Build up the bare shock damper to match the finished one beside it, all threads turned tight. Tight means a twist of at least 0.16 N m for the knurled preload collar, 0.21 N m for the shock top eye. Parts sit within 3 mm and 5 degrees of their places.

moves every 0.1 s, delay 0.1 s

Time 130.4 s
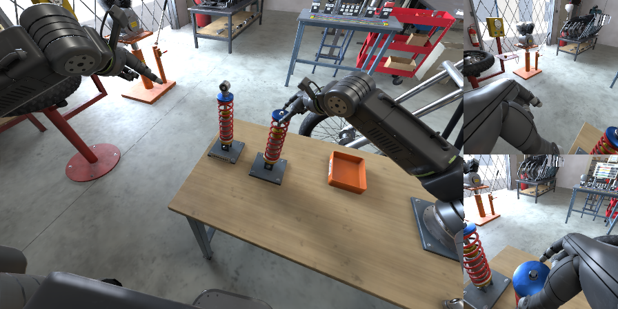C549 R542582364445582517528499596043t513500604i513575606m505537556r492536549l482534545e606570278 L451553361554573542562500421043t513500604i513425607m505464562r492466555l482467550e385547279

R528466487500498498500m500500505r500498503l500499502e516480490 Li500497498
R534471478500494494500i500502500m500500504r500498503 Li500497498
R541481469500490490500m500500503r500499504l500500501 Li500497498
R546491460500487488500l500500501 Li500496498
R549502455500486487500r500500502l500500501 Li500496498
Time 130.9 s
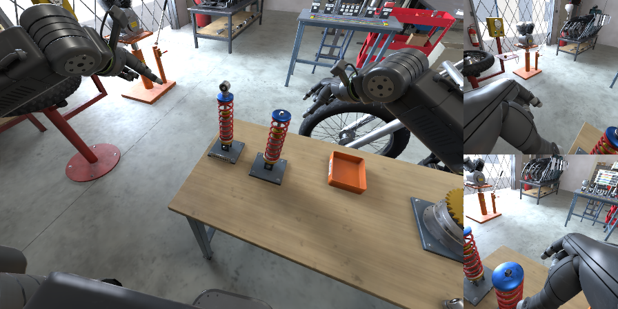C549 R554572356450586513522497598046t513499604i513580606m505536562r492534554l482533547e612564272 L451553361554573542562500421043t513500604i513425607m505464562r492466555l482467550e385547279

R551509452499486487500r500500501l501500501 Li500496498
R551515452499487487500l501500503 Li500496498
R551518453499487487500 Li500496498
R551521454500487488500l500500501 Li500497498
R550524454500488488500 Li500497498
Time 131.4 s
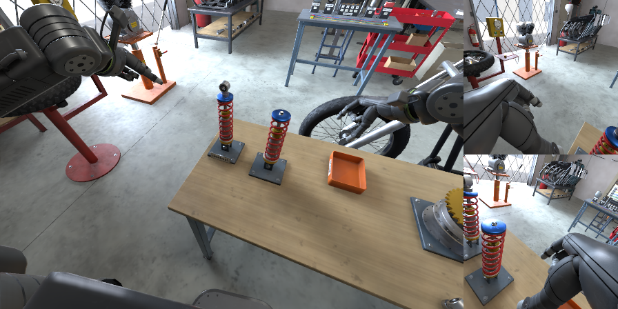C549 R577577336466594505500494600046t513499604i513580606m505537562r492534555l482533550e627561248 L451553361554573542562500421043t513500604i513425607m505464562r492466555l482467550e385547280

R550525454500489489500 Li500497498
R548526453499489490500 Li500496498
R547526451499490490500 Li500496498
R545526450499491491500 Li500496498
R543525448500491491500 Li500496498
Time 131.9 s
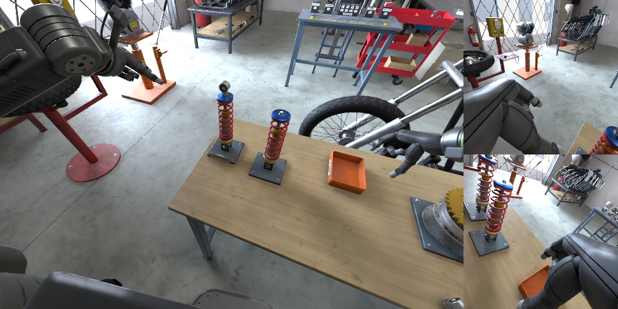C549 R598588317480598502485495599046t513499604i513580606m505537562r492534555l482533550e632554222 L451553361554573542562500421043t513500604i513425607m505464562r492466555l482467550e385547280

R542525447499492492500 Li500496498
R540524446500492492500e490470449 Li500496498
R539524445499493493500e487472452 Li500497498
R538523444500494494500e485477457 Li500497498
R536524442500495494500 Li500497498
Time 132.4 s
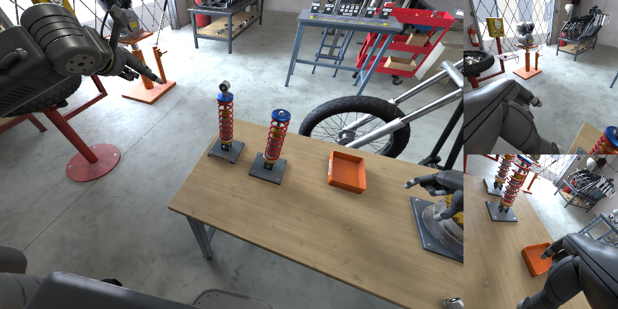C549 R614598298490599500474497597046t513499604i513580606m505537562r492534555l482533550e629544204 L451553361554573542562500421043t513500604i513425607m505464562r492466555l482467550e385547280

R535524442500495495500 Li500496498
R535525441499495495500 Li500496498
R534526442499495496500 Li500496498
R533527443499496496500 Li500496498
R531531444500497496500 Li500496498
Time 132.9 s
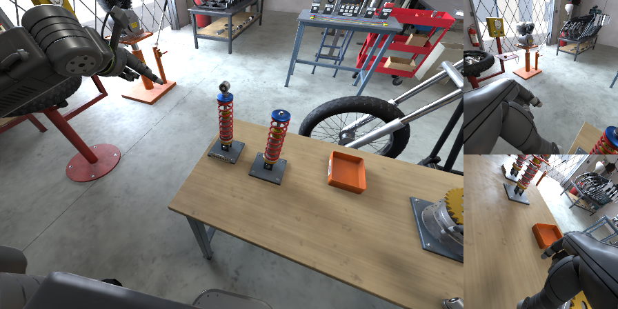C549 R630610272497600500467499594046t513499604i513580606m505537562r492534555l482533550e621538186 L451553361554573542562500421043t513500604i513425607m505464562r492466555l482467550e385547280

R529535446500498497500 Li500497498
R524537454500498498500 Li500497498
R516536468 Li500497498
R509529482499499499500 Li500496498
R504518492 Li500496498
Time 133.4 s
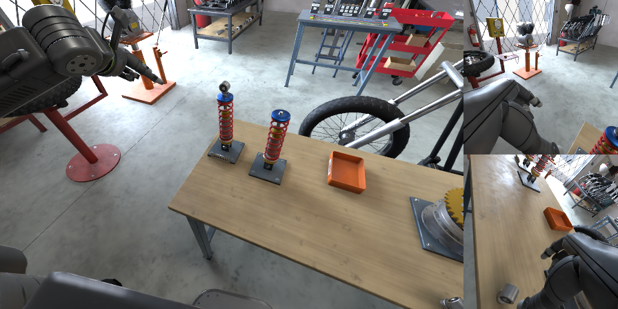C549 R640624256499600501465499594046t513499604i513580606m505537562r492534555l482533550e618543181 L451553362554573542562500421043t513500604i513425607m505464562r492466555l482467550e385547281

Li500496498
Rt499500500 Li500496498
Li500496498
Li500497498
Li500497498
Li500497498
R498499500 Li500496498
Li500496498
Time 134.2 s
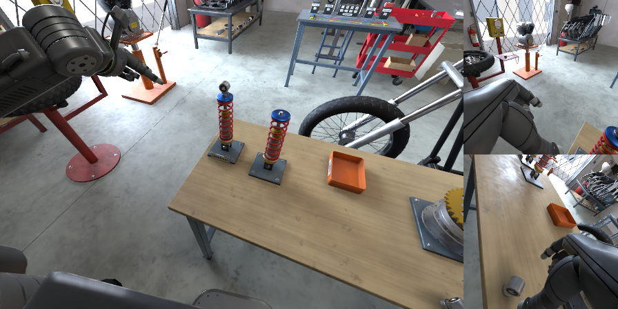C549 R640626255500600500465500594046t512499604i513580606m505537562r492534555l482533550e619543181 L451553361554573542562500421043t513500604i513425607m505464562r492466555l482467550e385547281

R498499500 Li500496498
Li500496498
Li500496498
Li500496498
Li500497498
Li500497498
R499500499t500502500 Li500497498
R500509499t500507500i500494500 Li500496498
R501521500500499499500t500512500i500490500 Li500496498
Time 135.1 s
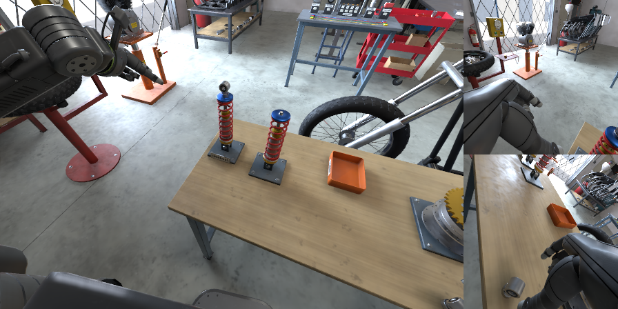C549 R640626255500600500465500594046t512499604i513580606m505537562r492534555l482533550e619543181 L451553361554573542562500421043t513500604i513425607m505464562r492466555l482467550e385547281

R502531500500498499500t500512500i500490500 Li500496498
R502535500t500509500i500490500 Li500496498
R501533499t500502500i500498500 Li500496498
R500528499t500498500i500500499 Li500497498
R499520499t500502500i500497500 Li500497498
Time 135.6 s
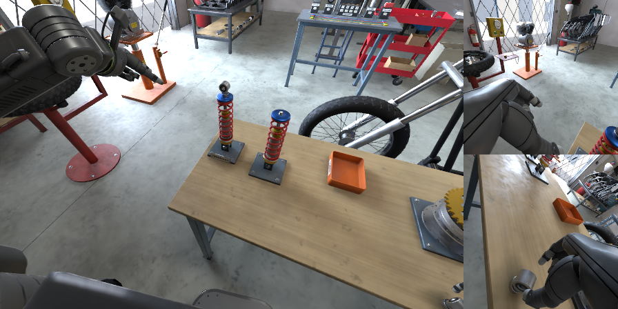C549 R641639255500600500463500593027t512512605i513567606m505537562r492534555l482533550e622549186 L451553361554573542562500421043t513500604i513425607m505464562r492466555l482467550e385547280

R499513499i500493499 Li500497498
R499507499t500501500i500499500 Li500496498
Rt500502500i500498500 Li500496498
Rt500501500i500501500 Li500496498
Li500496498
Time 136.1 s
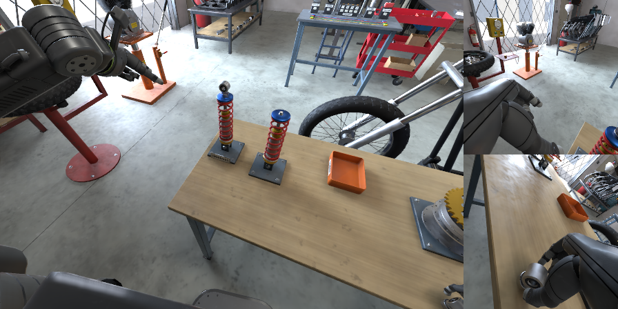C549 R641644255500600500463500593024t512514605i513564605m505537562r492534555l482533550e623551188 L451553361554573542562500421043t513500604i513425607m505464562r492466555l482467550e385547280

Li500496498
Li500497498
Li500497498
Li500497498
Rt500505500i500496500 Li500496498
Li500496498
Rt500505500i500496500 Li500496498
Rt500505500i500496500 Li500496498
Rt500504500i500496500 Li500496498
Rt500504500i500496500 Li500497498
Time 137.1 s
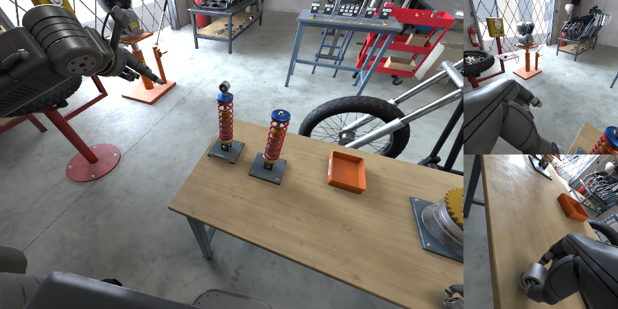C549 R641644256500600500463500593014t513521605i513559605m505537562r492534555l482533550e623551188 L451553361554573542562500421043t513500604i513425607m505464562r492466555l482467550e385547281

Rt500504500i500496500 Li500497498
Rt500504500i500496500 Li500497498
Rt500505500i500496500 Li500496498
Rt500505500i500496500 Li500496498
Rt500505500i500496500 Li500496498
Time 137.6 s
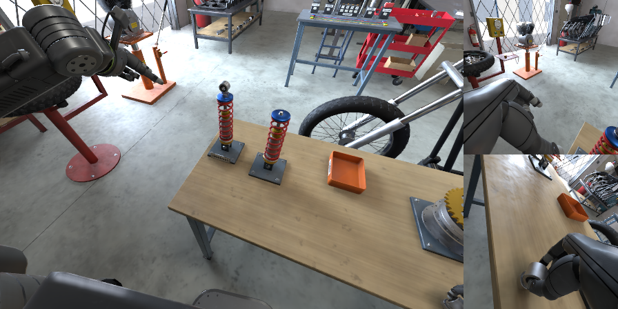C549 R641644256500600500463500593005t513527605i513553605m505537562r492534555l482533550e623551188 L451553361554573542562500421043t513500604i513425607m505464562r492466555l482467550e385547281

Rt500501500i500499500 Li500496498
Rt501507498i501494498m500500499 Li500496498
Rt501512495i502488496m500500497r500500498l500500498 Li500496498
Rt501516494i502486495 Li500497498
Rt501514495m500500497r500500497l501500498 Li500497498
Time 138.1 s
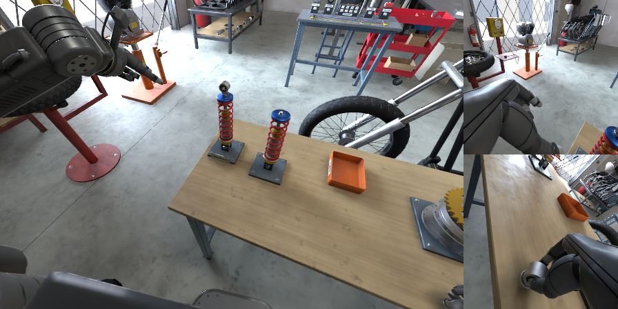C549 R641644256500600500463500593002t513530604i513551605m505537560r492534554l482533548e623551188 L451553361554573542562500421043t513500604i513425607m505464562r492466555l482467550e385547281

Ri502486495m500500497l501501498 Li500497498
Rr500500498 Li500496498
Rm500500497r500500498l500500498 Li500496498
Li500496498
Rm500500498r500500498l500500498 Li500496498
Rm500500498r500500498 Li500496498
Li500497498
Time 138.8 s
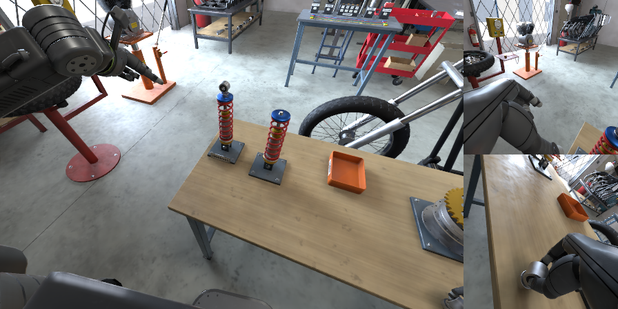C549 R641644255500600500463500593002t513530604i513551605m505537554r492534549l482534544e623551188 L451553361554573542562500421043t513500604i513425607m505464562r492466555l482467550e385547280

Li500497498
Rm500501498r499501499l500501499 Li500497498
Li500496498
R500493499 Li500496498
R500481499 Li500496498
R496467502501497500500r500501499l500500499 Li500496498
R490456509501493500500 Li500496498
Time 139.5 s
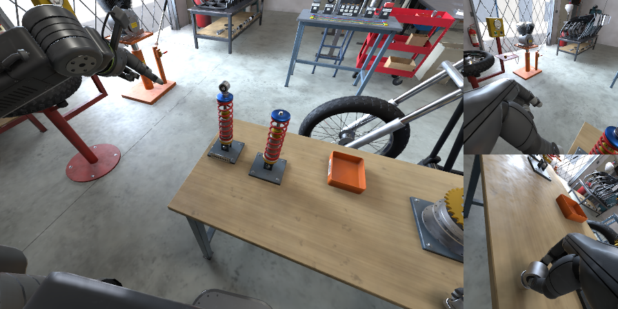C549 R640639256500600500462500593002t513530604i513551605m505538552r491535548l482535543e622549186 L451553361554573542562500421043t513500604i513425607m505464562r492466555l482467550e384547280

R482450518500490500500 Li500497498
R474450528500487500500 Li500497498
R468452536500486500500 Li500497498
R464455541500485501500 Li500496498
R461458543500485501500 Li500496498
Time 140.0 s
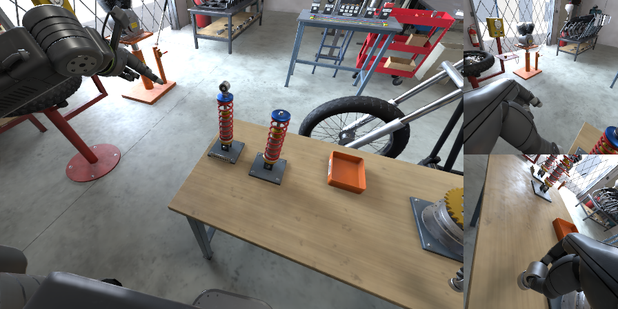C549 R632621265501600500449500586002t513530604i513551605m505538552r491535547l482535543e622544185 L451553362554573543562500422043t513500604i513425607m505464562r492466555l482467550e385547281

R460460543500485501500 Li500496498
R458461544500486500500 Li500496498
R458462544501486500500 Li500496498
R458463545501487500500 Li500496498
R458464545501487501500 Li500497498
